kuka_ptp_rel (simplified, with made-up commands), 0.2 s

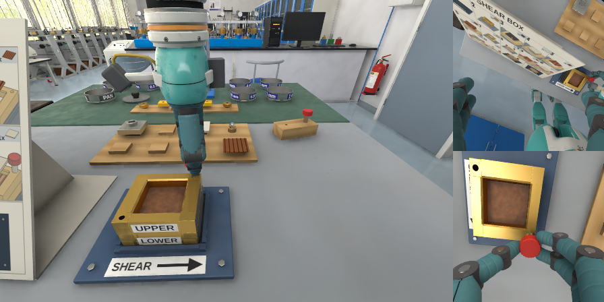R joints 91 48 -85 106 88 -77 91, 418 -92 95, 0 -1 -100, 97 -24 1, 17, tips 0 -18 144, 12 18 147, -12 15 146. L joints 113 56 -67 70 -74 114 -46, 504 205 425, 0 0 -100, 0 -100 0, 126, tips 0 75 145, 12 -74 147, -12 -74 147. Torso joints 483. Base. Head -25 33. Camera 189 -38 258, 76 -35 -54, -42 -91 0

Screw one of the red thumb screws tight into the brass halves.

R: PTP_REL {A1 -0.22, A2 0.03, A3 0.36, A4 0.32, A5 -0.65, A6 -0.22, A7 24.12}
R: GRIP(1.8)
L: PTP_REL {A1 0.07, A2 0.02, A3 0.02, A4 0.01, A5 0.00, A6 0.03, A7 0.02}
